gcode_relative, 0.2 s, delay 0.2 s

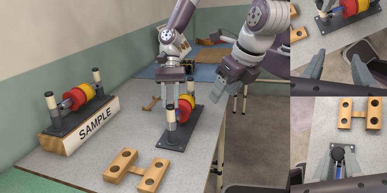R 427 213 149, -1 51 -86, 100 3 1, 27. L 274 276 216, 31 -33 -89, -73 -69 0, 56. Base. Camera 341 853 476, 23 -88 -41, -97 -21 -10

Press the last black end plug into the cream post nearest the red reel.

T1 G91 G1 X0.9 Y0.2 Z3.1 A0.3 B-0.1 C0.0 S0.0
